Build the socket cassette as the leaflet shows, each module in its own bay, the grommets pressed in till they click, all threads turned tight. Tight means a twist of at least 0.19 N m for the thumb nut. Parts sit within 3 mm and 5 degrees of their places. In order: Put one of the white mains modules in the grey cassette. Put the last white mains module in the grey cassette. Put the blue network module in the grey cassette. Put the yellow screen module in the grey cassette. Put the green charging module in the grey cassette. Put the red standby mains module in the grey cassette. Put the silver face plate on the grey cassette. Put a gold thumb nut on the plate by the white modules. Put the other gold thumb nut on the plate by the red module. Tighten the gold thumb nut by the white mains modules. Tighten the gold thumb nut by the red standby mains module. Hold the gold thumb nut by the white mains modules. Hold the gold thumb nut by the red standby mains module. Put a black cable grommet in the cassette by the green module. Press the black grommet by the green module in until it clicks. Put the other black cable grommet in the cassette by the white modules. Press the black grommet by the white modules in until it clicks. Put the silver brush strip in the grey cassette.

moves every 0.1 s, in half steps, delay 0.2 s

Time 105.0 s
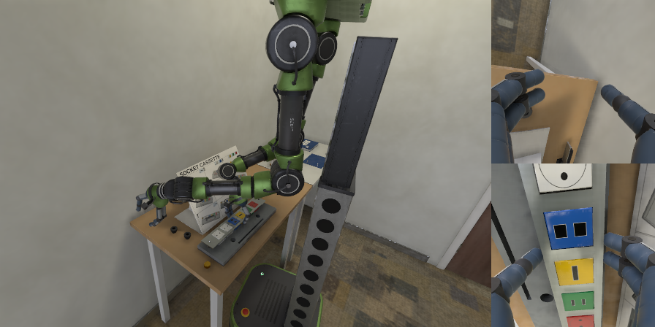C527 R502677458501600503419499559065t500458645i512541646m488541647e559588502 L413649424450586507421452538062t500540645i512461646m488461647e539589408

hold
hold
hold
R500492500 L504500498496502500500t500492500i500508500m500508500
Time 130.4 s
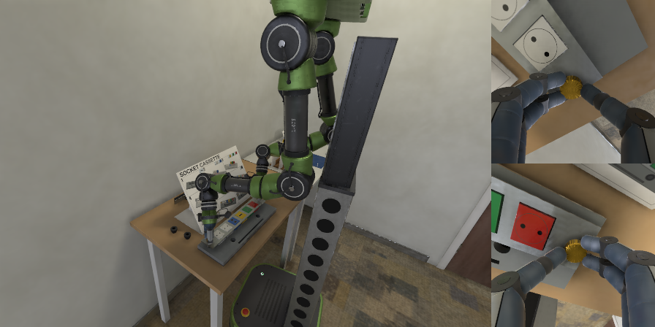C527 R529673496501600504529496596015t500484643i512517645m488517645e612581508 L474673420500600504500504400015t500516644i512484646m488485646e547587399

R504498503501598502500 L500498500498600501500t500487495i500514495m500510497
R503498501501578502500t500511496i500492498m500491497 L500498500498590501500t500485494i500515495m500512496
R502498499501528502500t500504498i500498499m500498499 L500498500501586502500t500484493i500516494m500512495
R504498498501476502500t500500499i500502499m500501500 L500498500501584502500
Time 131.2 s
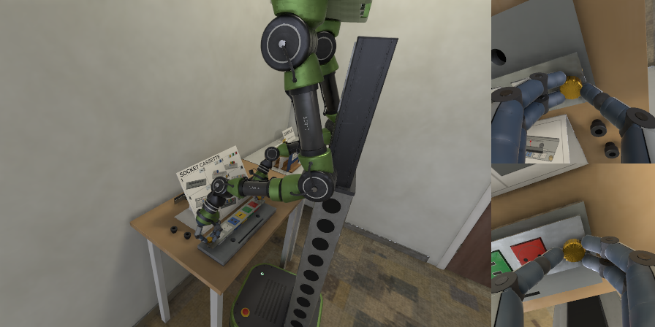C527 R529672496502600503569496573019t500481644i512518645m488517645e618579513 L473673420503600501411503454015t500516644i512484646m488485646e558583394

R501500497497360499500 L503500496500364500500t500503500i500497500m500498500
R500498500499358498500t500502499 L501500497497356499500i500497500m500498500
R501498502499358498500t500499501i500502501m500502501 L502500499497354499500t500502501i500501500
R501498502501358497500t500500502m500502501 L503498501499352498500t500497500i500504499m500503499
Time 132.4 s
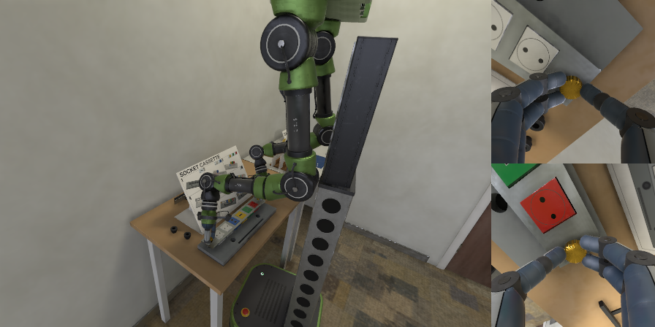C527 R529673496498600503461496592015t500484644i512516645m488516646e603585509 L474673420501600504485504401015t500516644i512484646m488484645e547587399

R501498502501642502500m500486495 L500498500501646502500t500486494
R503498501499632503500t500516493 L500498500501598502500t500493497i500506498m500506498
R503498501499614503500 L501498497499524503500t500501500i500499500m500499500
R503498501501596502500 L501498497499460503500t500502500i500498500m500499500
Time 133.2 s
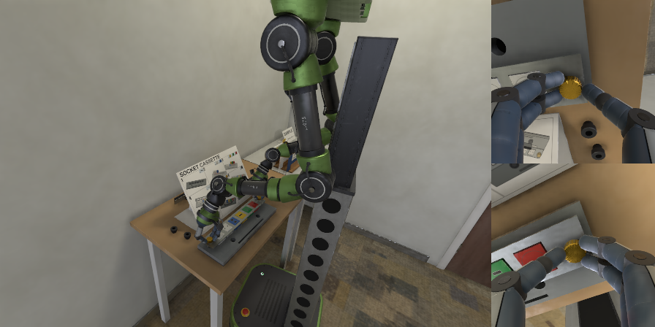C527 R529673496503600502582496557015t500484644i512515646m488516646e618578514 L473673420502600502426503432020t500518644i512481646m488481646e557584394

R505498496500404500500t500498500i500503500m500503500 L504500498499398498500
R503498496498382501500m500503500 L502500499499378498500t500501502i500502501m500501501
R499498498498366501500 L503500501499362498500t500498501i500504500m500499500
R500500500497360499500 L503500501499362498500i500504500m500499500
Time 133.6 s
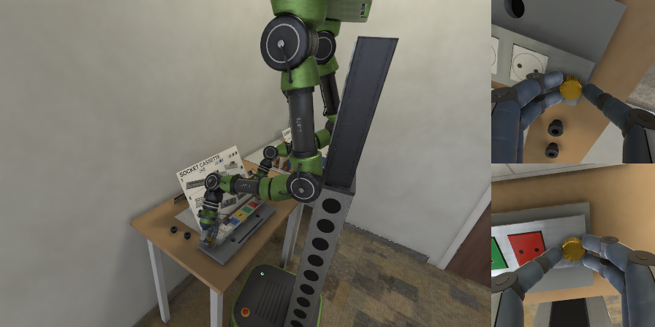C527 R530672496502600504553496584021t500480645i512518646m488518646e617579510 L474673420500600503473503404021t500519644i512481646m488481646e551586396

R500500500499358498500 L502500499499432498500t500498499i500502499m500502499
R500500500499360498500 L499500498499522498500t500493497i500506498m500508498
R502498499499394498500 L497498499499564498500t500486494i500511495m500513496
Lt500486494i500513495m500512496
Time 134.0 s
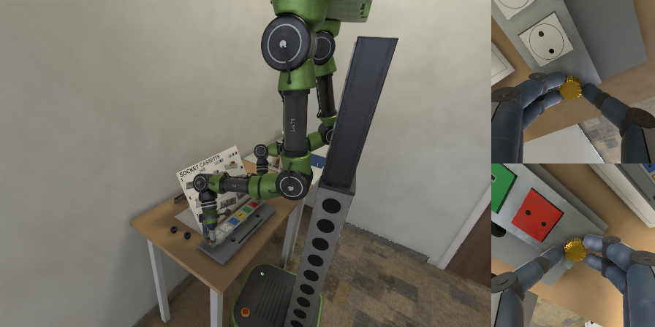C527 R530672496498600503475496597022t500480645i512520646m488520646e608583507 L474673420498600503534503406019t500518645i512482647m488481646e544588401

Rt500499500i500501500m500501500 L500498500500520500500t500489496i500510497m500508498
L500498500t500489496i500510497m500509498
Lt500487495i500512496m500511497
Rt500499500 Lt500490496i500510496m500509497
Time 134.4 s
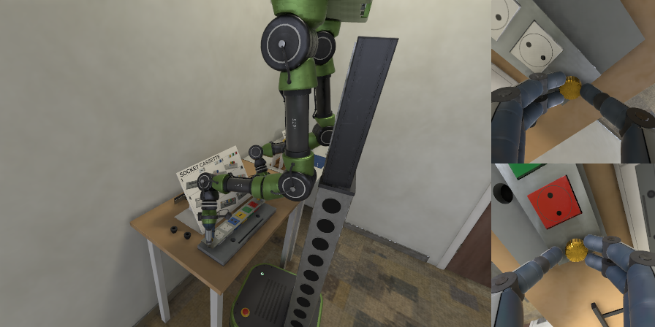C527 R530672496497600502442497582023t500480645i512520646m488520646e602585509 L474673420500600503508503400015t500516644i512484646m488484646e545588400

Lt500488495i500511496m500510496
R501500502500482500500t500503501i500497501m500496501 L500498500500518500500t500485494i500513495m500512495
R501500502500438500500 L499500498500562500500t500484493i500514495m500513495
R501500502500430500500t500504500i500496500m500496500 L497500499502606499500t500486494i500513495m500511496
R500500500500490500500t500501499i500499499m500499499 L498498501502634499500t500490496i500509497m500508497
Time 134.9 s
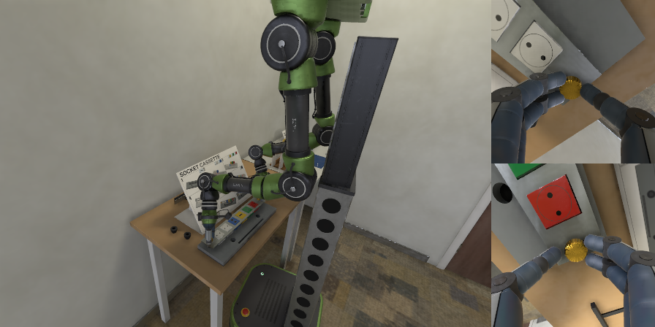C527 R530672496497600502438497579022t500480645i512520646m488519647e600586509 L474673420500600503503503400015t500516644i512484646m488484646e547587399

R501500497502568499500t500506497i500495498m500495498 L498498501500642500500t500489496m500509497
R498500496502620499500t500511495i500492497m500491497 L499498503501644502500t500487495i500511496m500510496
R499498498500638500500t500513495i500491497m500490496 L500498500499610503500t500492497i500507498m500506498
R500498500498642501500t500513495i500490497m500488496 L502498499499522503500t500499500i500501500m500501500
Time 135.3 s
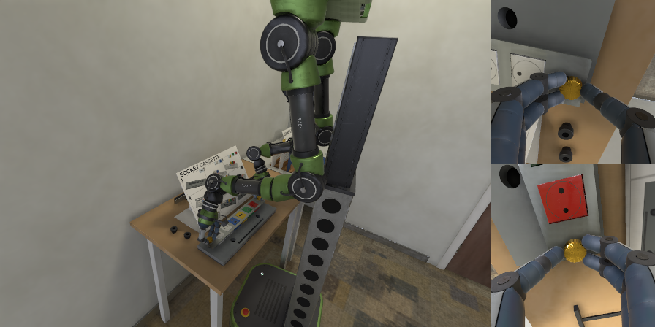C527 R529672496497600502432497573018t500482645i512518646m488517646e600586510 L474673420503600503441504419015t500516644i512484646m488484646e553585395

R500498500498644501500t500514494i500489496m500487495 L504498498499434503500t500501500i500499500m500499500
R500498500500644500500t500515494i500488496m500486495 L504500498501376502500t500503500i500497500m500498500
R500498500500636500500i500489496m500487495 L503500496501364502500m500498500
R503498501501618502500 L502500499498378501500
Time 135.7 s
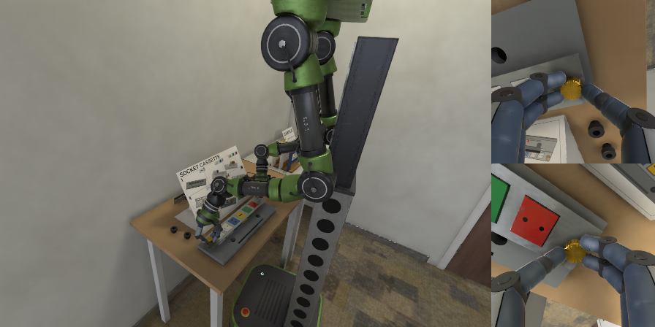C527 R529673496500600504506496600015t500484644i512516646m488516646e609583507 L474673420503600502421504439017t500518645i512484647m488483646e557584393

R503498501499600503500 L502498499497396499500
R503498501499584503500t500512495i500491497m500490496 L504498500499408498500t500499501m500503500
R504498498499536503500t500505498i500497499m500496499 L504500498499412498500t500498501
R504498498501482502500t500499500i500501500m500501500 L504500498499414498500
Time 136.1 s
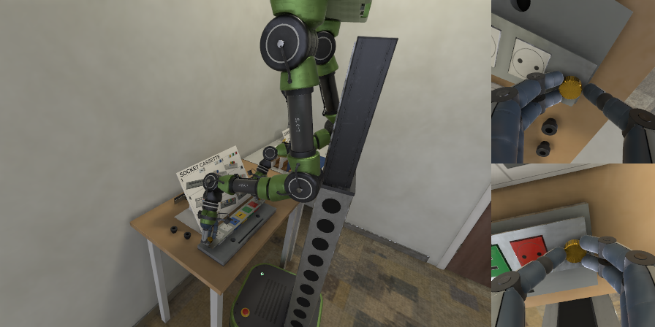C527 R529673496503600503571495570014t500484644i512515646m488516646e617579512 L474673420500600503481503402022t500520644i512481647m488481646e549586397

R505498497501440502500t500498500i500502500m500502500 L502500499499414498500t500499500i500502500
R503498496500410500500t500498500i500503500m500503500 L502500499499456498500t500495497i500506498m500505498
R505498496498388501500 L500500500501528497500t500494497i500507498m500506498
R501498497498370501500 L499500498502596499500t500493497
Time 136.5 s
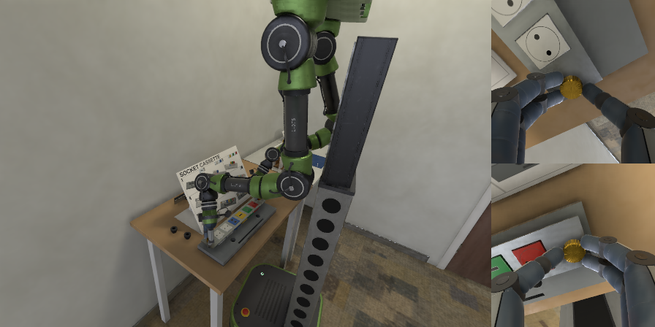C527 R529672496503600503574496568018t500481644i512517646m488517646e618578513 L474673420498600503532503405020t500518645i512481646m488482647e544588401

R502498499498362501500 L499498498500632500500t500492498i500507498m500507498
R502498499499358498500i500501500m500502500 L500498500500644500500t500491496i500508497m500508497
R502498499499358498500 L500498500498648501500t500489496i500510497m500509497
R503500501499358498500t500502501i500497500m500496500 L500498500500648500500t500487495i500511496m500511496
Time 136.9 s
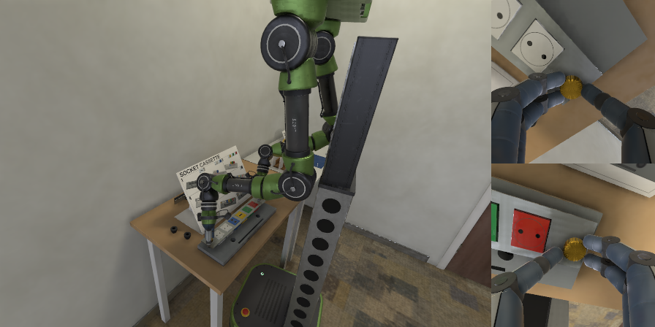C527 R529672496499600504512496599021t500480644i512519646m488519646e611582507 L474673420500600504499504400016t500517644i512483646m488484646e547587399

R503500501499358498500i500501500m500496500 L500498500501648502500t500486494i500512495m500512495
R503500501501408497500t500502501 L502498499499596503500t500493497i500506498m500506498
R500498500501496497500t500500499i500499500m500500499 L503498496500504504500t500501500i500499500m500499500
R497500499501580497500t500507497i500493498m500495498 L503498496499420503500t500502500i500498500m500498500
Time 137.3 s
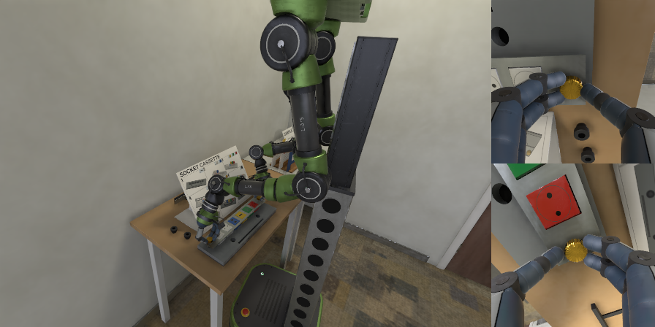C527 R530672496496600502434496575020t500481645i512519646m488518646e601586509 L473673420504600503424505436015t500516644i512484646m488485646e556584394

R497500499502626499500t500513494i500487496m500489496 L503498496501372502500t500502500i500497500m500497500
R499500498502640499500t500516493i500487495m500487495 L503498496498358501500
R499498498500642500500i500488496m500486495 L504498498498356501500
R500498500498642501500 L503498501497354499500t500499502i500503501m500503501
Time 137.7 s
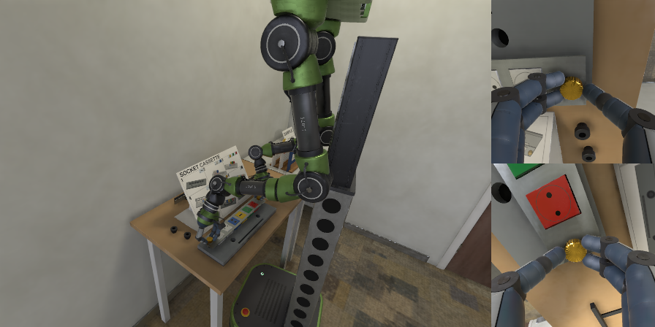C527 R529672496498600503451497587016t500484644i512517645m488517646e602585509 L474673420502600503438504422020t500519644i512482646m488482646e554585394

R498498501499642503500 L503498501499354498500m500499501
R501498502501632502500 L503498501499394498500t500498501m500499500
R501498502501614502500 L502498499499468498500t500498499i500501499m500503499
R503498501501596502500 L499498498499536498500t500491496i500507497m500509497
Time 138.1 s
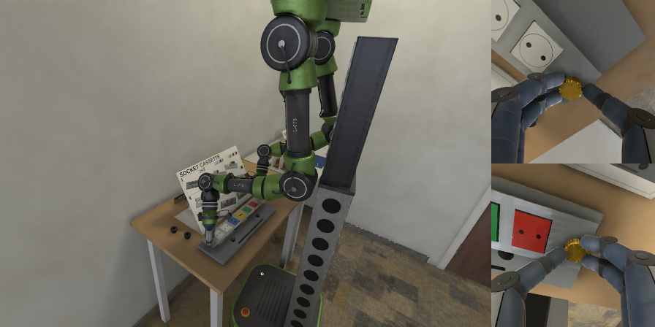C527 R529673496501600503531496595014t500484643i512516645m488516646e613581507 L474673420498600503519504402020t500519645i512482647m488481647e545588400

R503498501501574502500t500511496i500492497m500492497 L497498499501572497500t500486493i500512495m500514495
R502498499501524502500t500503499i500498499m500498499 L497498499500584500500t500488495i500511496m500511496
R504498498501472502500t500499500i500501500m500501500 L498498501500586500500t500490496i500510497m500510497
R504498498501432502500t500498500i500502500m500502500 L498498501501588502500
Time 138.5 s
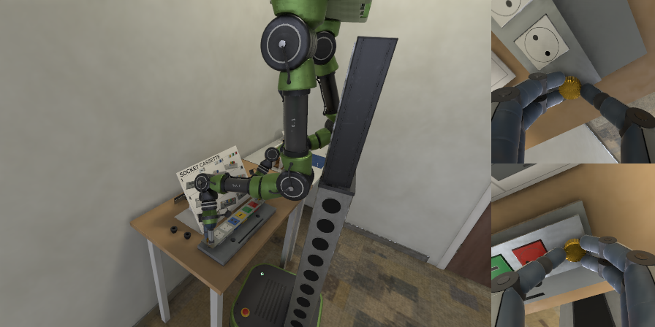C527 R529673496504600502580496560015t500484644i512516645m488515645e618578514 L474673420500600503520503402016t500516644i512483646m488483646e545588400

R504498498501406502500m500502500 L498498501500600500500
R503500496498384501500i500501500 L498498501500618500500
R501500497498368501500 L498498501500634500500
R500500500498360501500t500501499 L499498503501640502500i500508497
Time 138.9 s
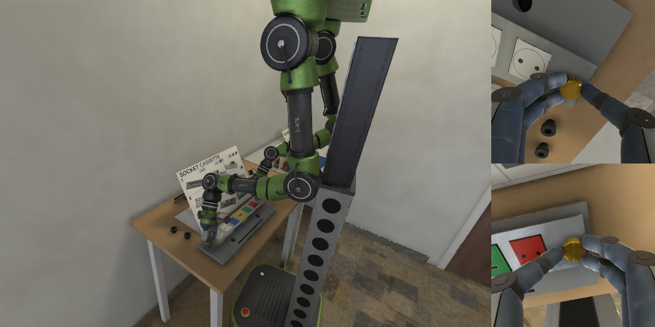C527 R530672496502600504555496583020t500480644i512518646m488517646e615580509 L474673420502600503460503408015t500516644i512484646m488484646e552586395

R501498502499358498500t500501500 L500498500501576502500t500495499i500504499m500504499
R501498502499356498500t500498502i500502501m500500501 L502498499501484502500t500501500i500499500m500499500
R501498502501356497500t500500502m500502501 L502498499501404502500t500502500i500498500m500498500
R501500502501360497500t500502502 L502498499501366502500t500503500i500497500m500497500
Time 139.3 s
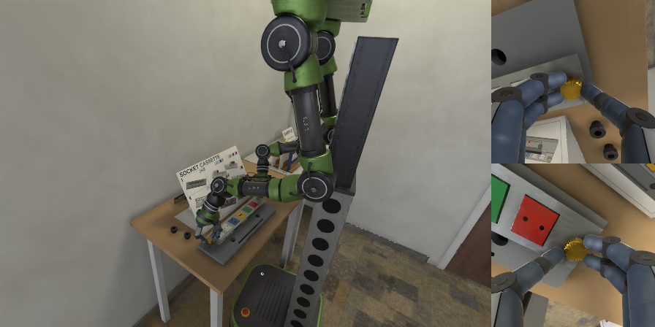C527 R530672496498600503487496599020t500481643i512520646m488518646e608583507 L474673420504600501413504451016t500517644i512484646m488483646e559583394

R500500500501424497500t500501500i500499500m500499500 L504500498498354501500i500497500
R500500500501516497500t500506497i500493498m500493498 L504500498499352498500t500500501i500499500m500501500
R498500501501594497500t500512495i500488497m500488497 L504500498499352498500i500502500
R500500500500630500500i500489497 L504498500499356498500t500492498i500508498m500507498
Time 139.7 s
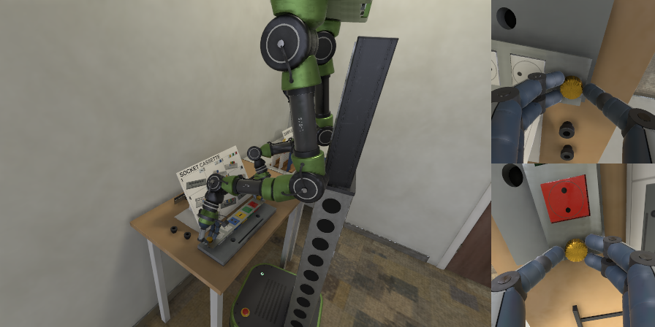C527 R530672496496600501422496563021t500482646i512521647m488520647e599586510 L474673420501600504459504409022t500520645i512482646m488481646e552586395

R499498498500640500500t500509497i500493498m500491497 L505498497499422498500t500485494i500513496m500512496
R500498500500642500500t500511496i500493498m500490497 L504498498498512496500t500483492i500515495m500514495
R500498500500610500500t500513495i500491497m500489496 L501498497498560496500t500485493i500513495m500512496
R502498499499564503500t500515494i500489496m500487495 L502498499499552498500t500489496i500511496m500509497
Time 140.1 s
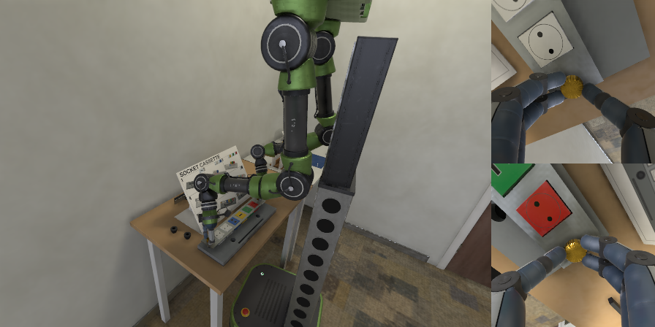C527 R529672496499600503473497596015t500484644i512516646m488517646e605584508 L474673420498600503535504406016t500517645i512484646m488484646e544588401

Rt500516493 Lt500488495i500513495m500510496
Ri500488496m500486495 Lt500486495i500514495m500512496
Lt500484493i500515494m500513495
R502498499500502500500 L502498499500502500500t500485494i500515495
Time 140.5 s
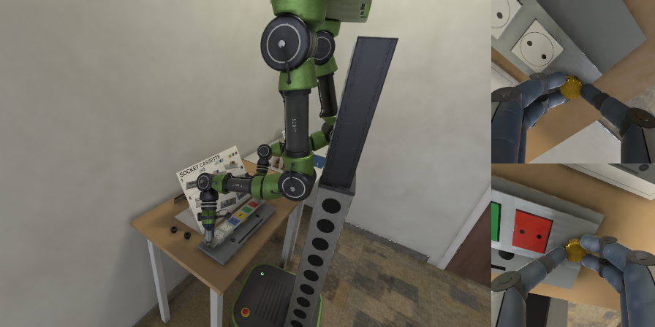C527 R529672496500600503521497598015t500484644i512516646m488516646e612582507 L474673420500600503509503400015t500516644i512484646m488485646e545588400

R503500501502534499500 L504498498500534500500t500490496i500511496m500508497
R503502501501578497500 L504498498498580501500
R504502503501604497500 L504498498498608501500
R504500503500606500500 L502498499498608501500t500487495i500513495m500510496
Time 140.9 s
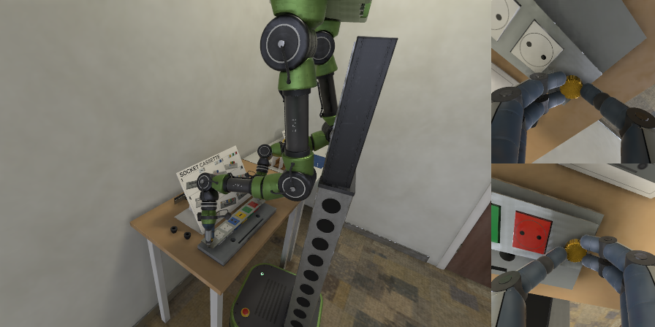C527 R529672496500600503526497597014t500485644i512516646m488516646e612581507 L474673420500600504504504400015t500516644i512484646m488485646e546587399

R504500503501596502500 L502498499499598503500t500485494i500514495m500512496
R504500500501564502500t500509497i500494498m500493498 L502498499501592502500t500484493i500515494m500513495
R504500500499508503500t500501500i500499500m500499500 L504498498501590502500
R506500499500456500500t500499500i500502500m500502500 L504498498500588500500
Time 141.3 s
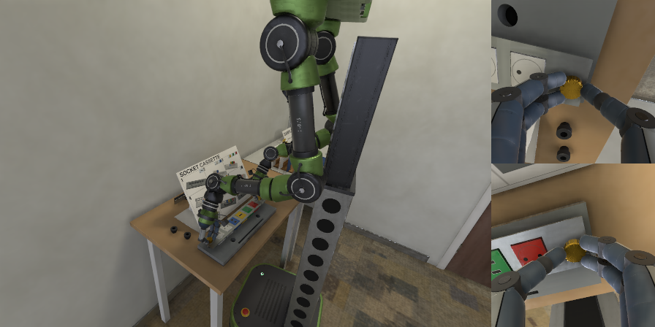C527 R529673496504600502575496566014t500484644i512515646m488515646e618579512 L474673420502600503447503415015t500516644i512484646m488485646e552585395

R505502497500422500500t500498500i500503500m500503500 L503498496499572503500t500489496i500510496m500509497
R505502496500394500500t500499499i500504500m500504500 L503498496501504502500t500497499i500503499m500502499
R503500496498376501500 L505498496501432502500t500501500i500499500m500499500
R501498497498362501500 L505498496500378500500t500502500i500497500m500498500
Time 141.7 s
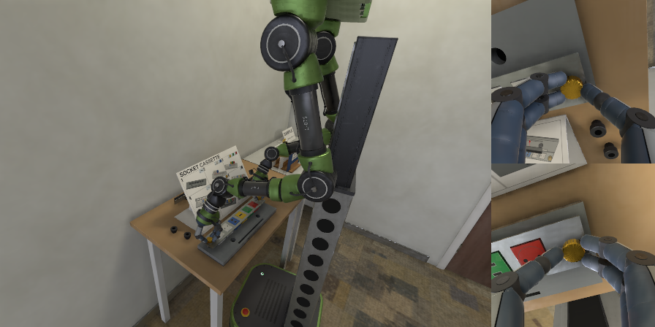C527 R529673496503600503569496572019t500480645i512517646m488517646e617579511 L474673420503600502412503452015t500517644i512485646m488485646e559583393

R500498500498358501500 L503500496498358501500t500502500i500496500m500497500
R500498500499358498500m500501500 L502500499497354499500
R501500502499358498500t500502501i500496500m500496500 L502498499499354498500t500497501i500502501m500499501
R501500502501358497500 L502498499499354498500t500497499i500504499m500503499
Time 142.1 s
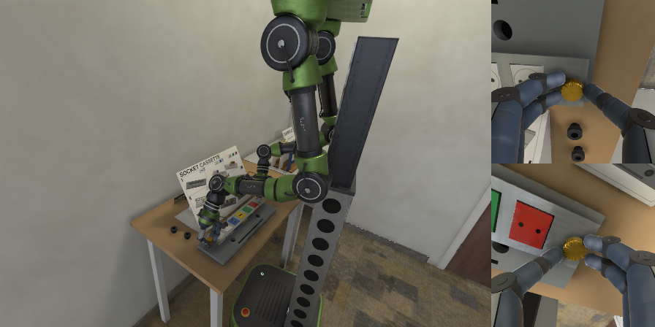C527 R530673496499600504500496600022t500480644i512520646m488520646e609583507 L474673420501600503448503415020t500519645i512482646m488481646e553585394

R503500501501378497500 L502498499499376498500t500490496i500509497m500509497
R502498499501460497500t500499500i500499500m500499500 L500498500499460498500t500484493i500514495m500516495
R501498497501548497500t500507498i500494498m500495498 L499498498499550498500t500484493m500515495
R499498498499612498500t500513494i500489496m500490496 L497498499500616500500
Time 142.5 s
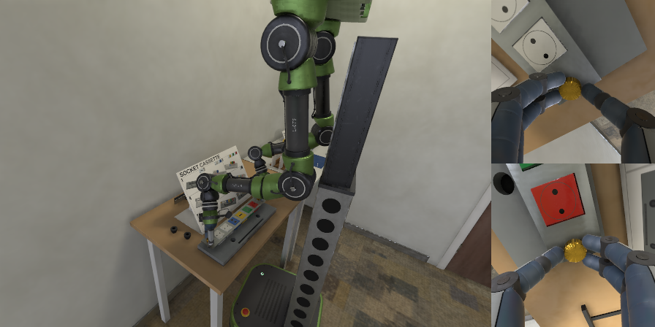C527 R530673496496600502427496568019t500482645i512518647m488517647e600586510 L475673420498600503529503404017t500517644i512484646m488481646e544588401

R501498497500636500500t500511496i500491497 L497498499500640500500
R500498500500642500500t500511495i500491497m500490496 L498498501500644500500t500491497i500508497m500509497
R500498500500644500500t500512495i500490496m500488496 L498498501500646500500t500490496
R500498500500644500500t500514494i500488495m500487495 L501498502500646500500t500488495i500510496m500511496
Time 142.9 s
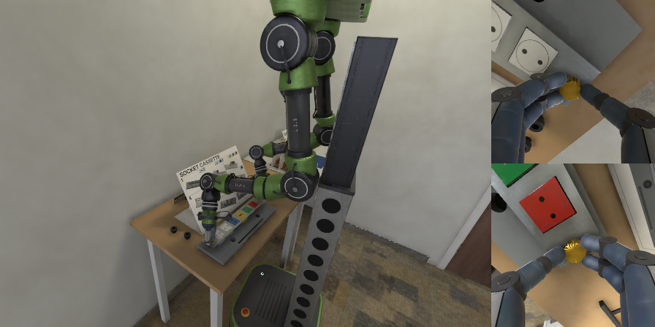C527 R529673496499600503462496592015t500484644i512517646m488516646e604585508 L474673420500600503485503401015t500516644i512485646m488483646e548587398

R501498502501638502500 L501498502501628502500t500490496i500508497m500508497
R501498502501622502500t500515494i500487496m500486495 L502498499500562504500t500497499i500502499m500502499
R504498503499606503500 L502498499500488504500t500501500i500499500m500499500
R503498501499590503500t500513495i500490497m500489496 L502498499501436502500t500502500i500497500m500498500
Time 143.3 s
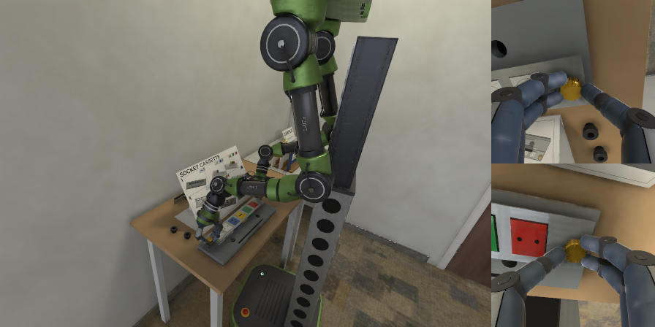C527 R529673496503600504543495590015t500484644i512516645m488515646e613581508 L474673420504600501416504446015t500517644i512485646m488483646e558583393

R503498501499542503500t500506498i500496499m500496499 L502498499500416500500t500502500m500498500
R502498499501486502500t500501500i500501500m500501500 L502498499500412500500
R504498498501440502500t500499500i500503500m500503500 L502500499500410500500
R503498496501410502500t500499500m500503500 L502500499500400500500i500498500
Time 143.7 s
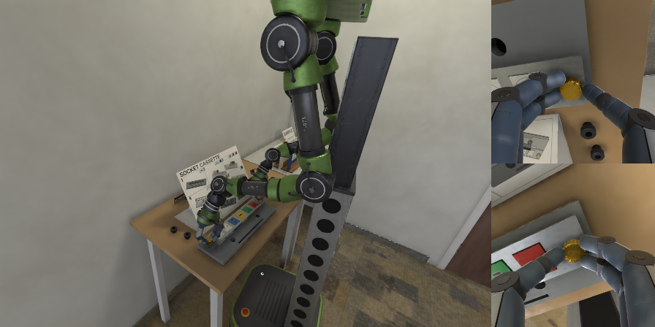C527 R529673496504600501583496556015t500483644i512515646m488515646e618578514 L474673420502600502427503431020t500519644i512483646m488480646e556584393

R503498496500386500500t500499499i500502499 L502500499500384500500t500502501i500497501
R501500497498370501500 L504500500499368498500t500498502i500503501m500504501
R500500500498360501500 L503498501499358498500t500498501
R500500500497358499500 L503498501499406498500t500496500i500504500m500501500
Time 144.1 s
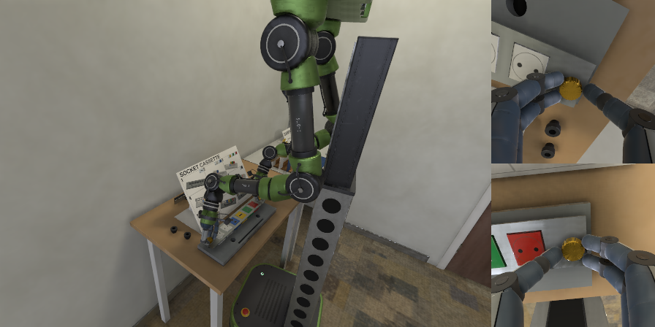C527 R530673496502600504551496586020t500480645i512518646m488517646e615580509 L474673420500600503477503403022t500520644i512481646m488480646e549586397

R500498500499358498500t500501500 L500500500499498498500t500497499i500502499m500503499
R503498501501358497500t500502501i500503501m500498500 L499500498499582498500t500493497i500505497m500506497
R503498501501358497500 L497500499499630498500t500491496i500507497m500508497
R503498501501408497500t500502501m500501500 L499498498500642500500t500489495i500509497m500508497
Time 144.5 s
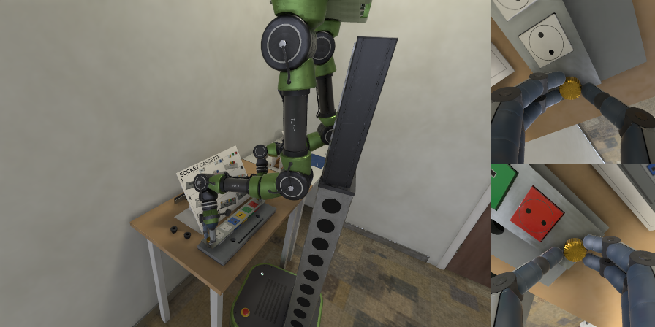C527 R530673496498600503471496596021t500480644i512519645m488518646e606584508 L474673420498600502533503406018t500518645i512483647m488481647e544588401

R500498500501496497500t500499500i500499500m500499500 L497498499500646500500t500488495i500509497m500509497
R497500499502580499500t500506498i500493499m500494498 L498498501500646500500t500486494i500511496m500511496
R497500499502626499500t500513495i500488497m500488496 L501498502501646502500
R500500500500640500500t500516493i500486496m500485495 L501496502501594502500t500493497i500505498m500506498
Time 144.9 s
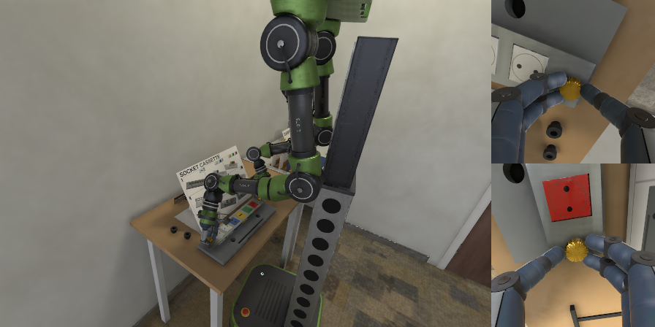C527 R530673496497600502424497565021t500482645i512522646m488518646e599586510 L474673420502600503456503410015t500516644i512485646m488483646e551586395

R500498500500642500500i500490496m500486495 L503496501502502504500t500501500i500499500m500499500
R500498500501642502500t500516494i500488496m500484495 L504498498501418502500t500502500i500498500m500498500
R499498503501642502500 L504498498501370502500t500502500i500496500m500497500
R501498502499632503500 L504498498498366501500t500501500
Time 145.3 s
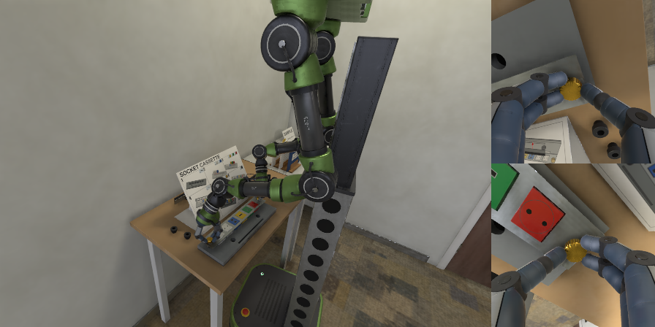C527 R529673496500600504491496600015t500484644i512517646m488516646e607584507 L474673420503600501414503449016t500517644i512485646m488483646e559583393

R502498504499614503500t500516493i500489496 L502498499498382501500t500501500m500499500
R502500504501598502500 L503498501497398499500
R503500501501572502500t500510496i500494498m500491497 L503500501499406498500t500498501i500503501m500504501
R503498501501518502500t500503499i500499499m500498499 L503500501499410498500
